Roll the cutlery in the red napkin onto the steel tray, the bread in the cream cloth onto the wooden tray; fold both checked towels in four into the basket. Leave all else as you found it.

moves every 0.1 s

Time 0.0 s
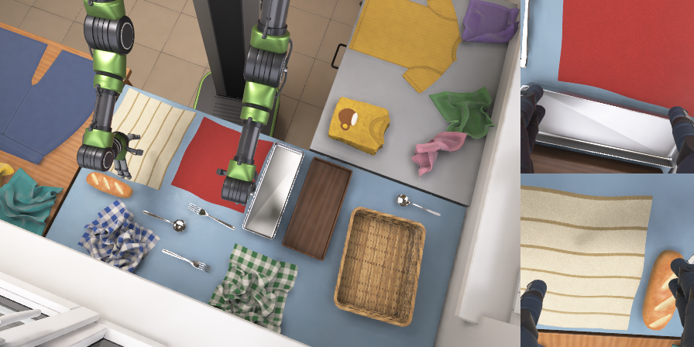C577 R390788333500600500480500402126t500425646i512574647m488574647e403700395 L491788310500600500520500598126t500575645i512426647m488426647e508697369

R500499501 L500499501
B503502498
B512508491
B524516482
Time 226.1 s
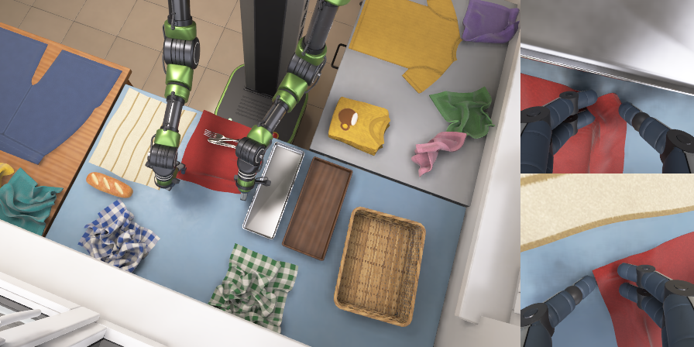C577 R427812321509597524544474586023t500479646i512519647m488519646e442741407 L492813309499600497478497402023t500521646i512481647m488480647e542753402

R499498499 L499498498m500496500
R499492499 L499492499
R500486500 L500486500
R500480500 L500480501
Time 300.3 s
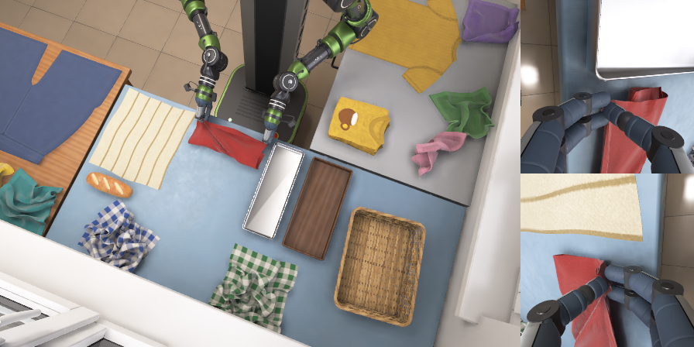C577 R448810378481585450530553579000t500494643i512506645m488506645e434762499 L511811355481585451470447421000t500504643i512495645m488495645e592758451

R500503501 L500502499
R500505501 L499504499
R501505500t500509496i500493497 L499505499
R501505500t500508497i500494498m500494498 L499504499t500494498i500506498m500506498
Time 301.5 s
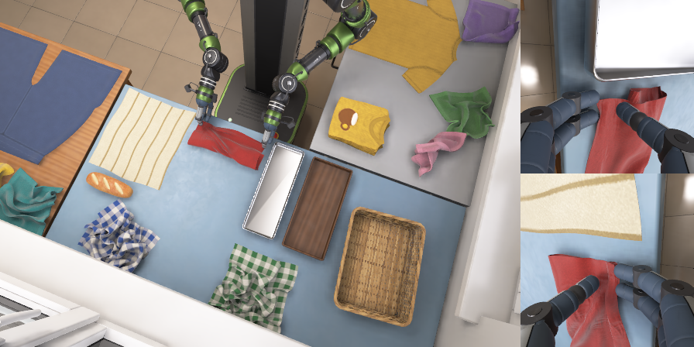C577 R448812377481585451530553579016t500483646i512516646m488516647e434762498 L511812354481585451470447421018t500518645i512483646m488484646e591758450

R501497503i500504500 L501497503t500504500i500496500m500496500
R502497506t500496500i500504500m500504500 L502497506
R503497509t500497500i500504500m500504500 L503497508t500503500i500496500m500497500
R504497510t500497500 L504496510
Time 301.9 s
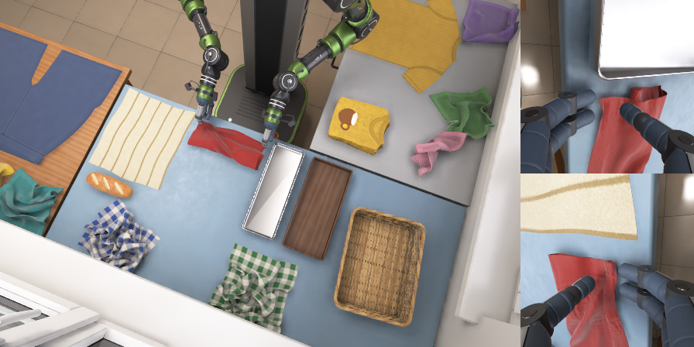C577 R449811379481585451530553579026t500478645i512521646m488521647e432761499 L511811356481585450470447421026t500522645i512479647m488479646e593758450

R504496511t500497500i500504500m500504500 L504496511t500503500i500497500m500496500
R503494510501500499500 L503494510501500500500i500498500
R502491510503500499500t500497500i500503500m500504500 L501491509503500499500t500503500i500497500m500496500
R500487508504501498500i500502500 L498486508505499499500
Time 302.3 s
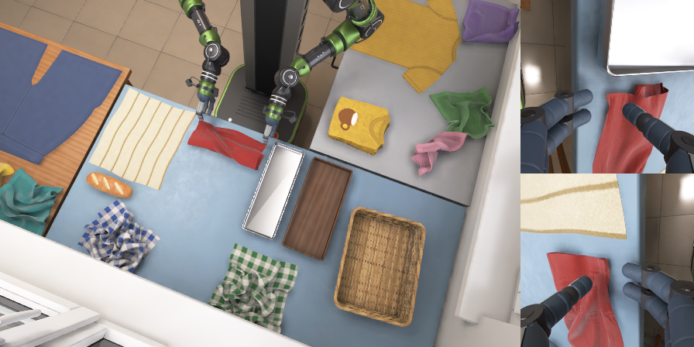C577 R450809382481585451531552580031t500475646i512524646m488524647e429760500 L512809359481585451470448420032t500525645i512477647m488476646e597756450

R499483508506501497500t500496500i500503500m500503500 L496483508507498498500t500503500i500496500m500497500
R498481507507502496500 L495481507508498498500
R498480506508502496500t500497500i500503500m500502500 L495481506508498498500t500503500i500497500m500498500
R498482505507501496500m500502500 L495483506507498498500
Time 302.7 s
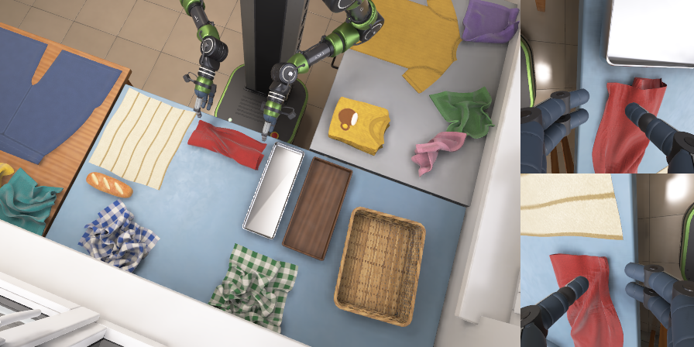C577 R449804384484589458534546582038t500472646i512527646m488527647e431760502 L511804361484589458470455416038t500528645i512473647m488473646e597757447

R498486504505501497500 L496486505506499498500
R499491503
L499495502
hold
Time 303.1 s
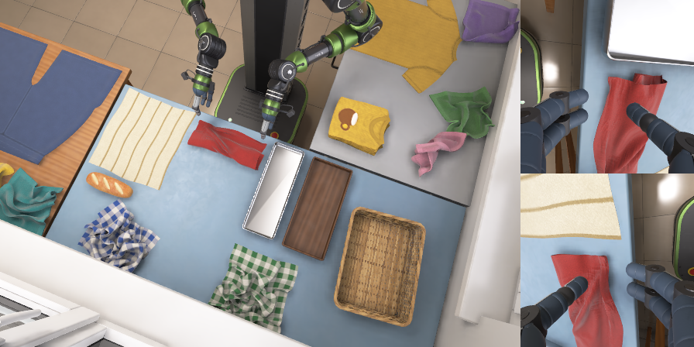C577 R449800385486591462536541584040t500471646i512528647m488528647e432760502 L510800362486591462470459414040t500529645i512472647m488472646e595758445

hold
hold
hold
R497498500501500500500 L494499497501500500500t500502500i500498500m500498500
R494497500502501499500 L487499494503500499500t500504500i500496500m500495500
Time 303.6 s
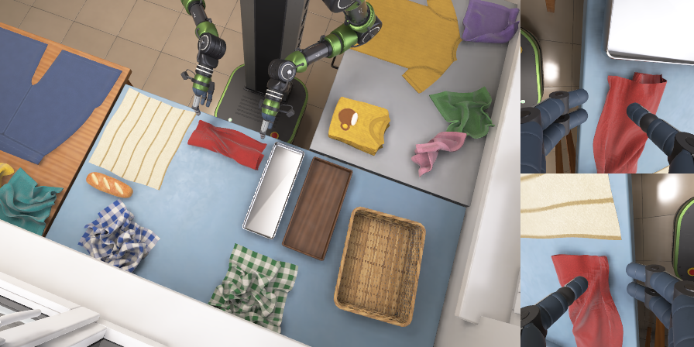C577 R448800386485591462536541584040t500471646i512528647m488528647e433760502 L509800362486592463470460413041t500530645i512471647m488472646e595758445

R490495501504501498500 L476498490505501498500t500504500i500496500
R487493501505501498500 L468497488507501497500t500504500i500496500m500496500
R485492501506501497500 L463495486508502497500t500505500i500495500m500495500
R484492501506501497500 L460495485509502497500
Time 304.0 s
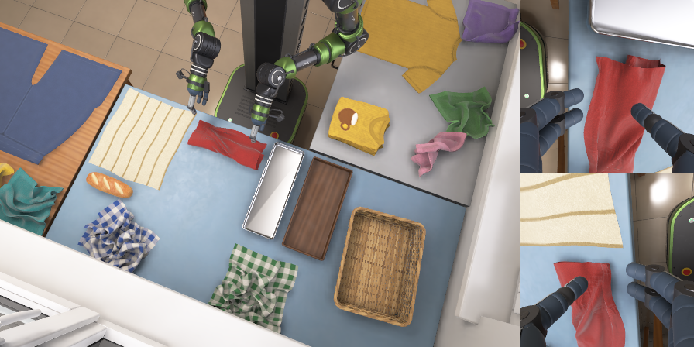C577 R445798386487594467538535586040t500471646i512528647m488528647e438760503 L500799358488594469468467411052t500535645i512466647m488466646e585765439

R484491501506502497500 L460495485509502496500t500506500i500494500m500494500
R484491501506502498500 L460495485509501496500t500504500i500496500m500496500
R484491500506502498500 L463497486508501496500t500506500i500494500m500494500
R483491500506502497500 L467499487508501497500t500504500i500496500m500496500
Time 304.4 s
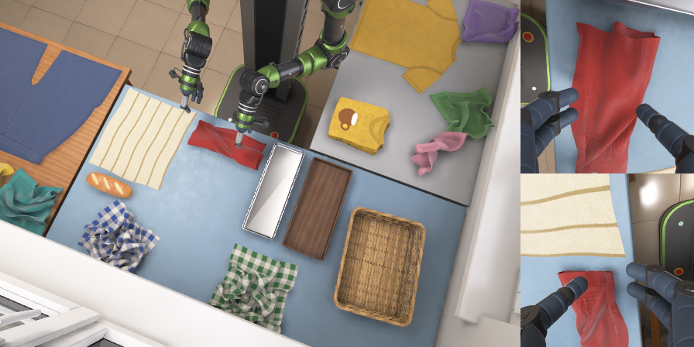C577 R440796386490596474541528587040t500471646i512528647m488528647e445762501 L488798354492597478466477409063t500541645i512461647m488461646e569771429

R483491499506502497500 L472503488507501497500t500504500i500495500m500495500
R483491499505503497500 L477505489507500498500t500503500i500496500m500496500
R483491498505503497500 L481507490507500498500t500503500i500496500m500496500
R482491498505503498500 L482508491507500498500t500504500i500496500m500496500
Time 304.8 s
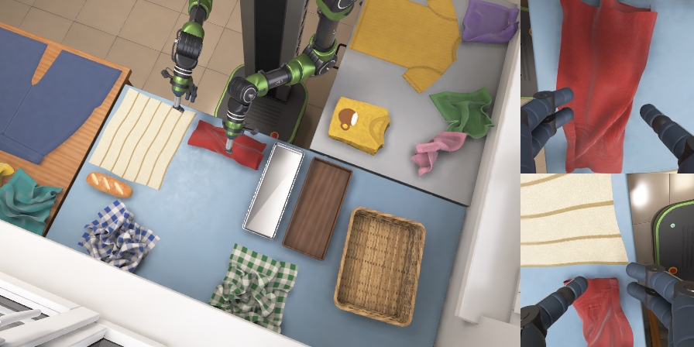C577 R434793386492598480544522587040t500471646i512528647m488528647e452764496 L480800351495599486465485407071t500544645i512456647m488456646e558773422

R482492498506503498500 L483509492507500498500
R483492498506503498500 L483509492507500498500t500503500i500497500m500497500
R485493499505502498500 L486507493506500498500
R488494499504502498500 L488505494504500498500
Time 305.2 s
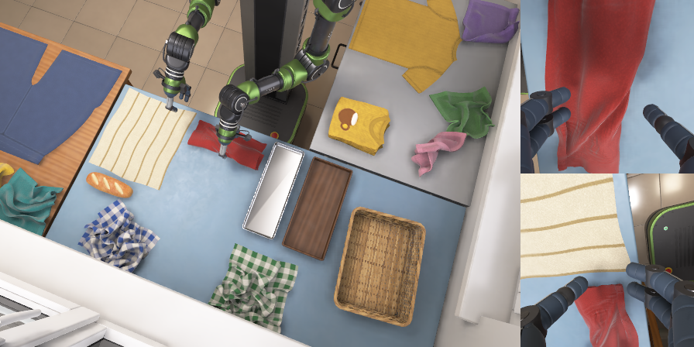C577 R429791385494599486547515587040t500471646i512528647m488528647e455767489 L475803348497600494465493407077t500547645i512453647m488453646e551773417

L493503497
hold
R499498501
hold
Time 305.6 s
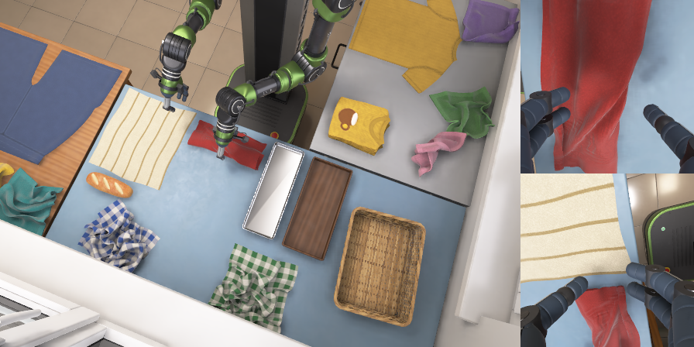C577 R427790385495599487548514587040t500471646i512528647m488528647e456768486 L474804347498600495465494407077t500548645i512453647m488453646e548773415

hold
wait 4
R502499501
hold
hold
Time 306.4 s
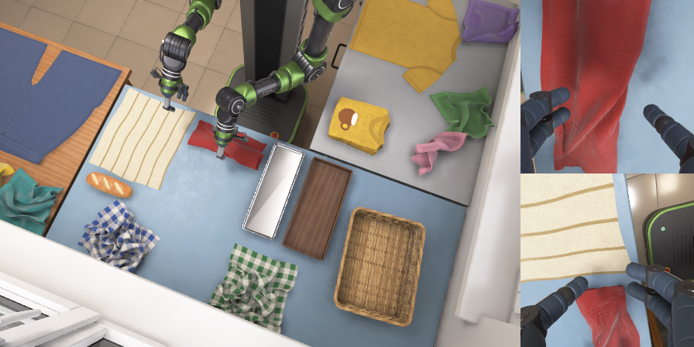C577 R428790385495599487548514587040t500471646i512528647m488528647e456768486 L474804347498600495465494407077t500548645i512453647m488453646e548773415

hold
L501507501502500500500
L501514501503500499500
L501520501505500499500
L501521501505501499500
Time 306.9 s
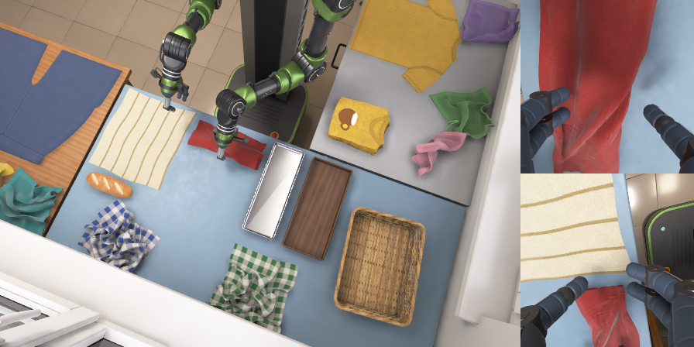C577 R428790385495599487548514587040t500471646i512528647m488528647e456768486 L474807348499600497465497406077t500548645i512453647m488453646e548773415

L501518501
L501514501
L501511501
L501508501
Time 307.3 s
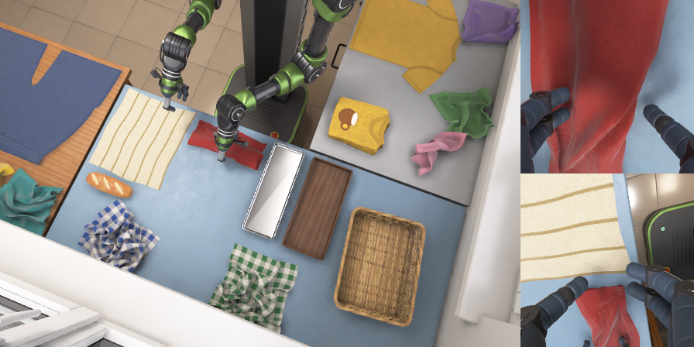C577 R428790385495599487548514587040t500471646i512528647m488528647e456768486 L474812348499600501464500407077t500548645i512453647m488453646e548773415

L501505501
hold
L500501501
Lm500501500
